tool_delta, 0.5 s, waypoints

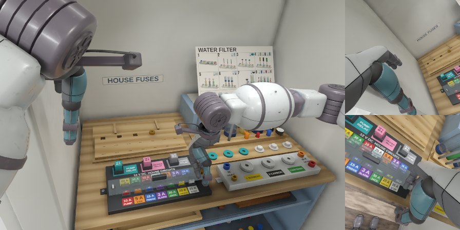R 136 564 541, 18 86 -47, -12 50 86, 37, tips 22 17 145, 23 94 146, 9 54 93. L -190 240 398, -19 96 18, 34 24 -91, 119, tips 22 14 152, 30 -130 154, 6 -130 154. Base. Camera 650, 4 52 85, 100 -7 0

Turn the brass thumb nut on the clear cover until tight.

R482533483500501500502t499500500i499504500m500500499 L499499500500500500500 B499500500
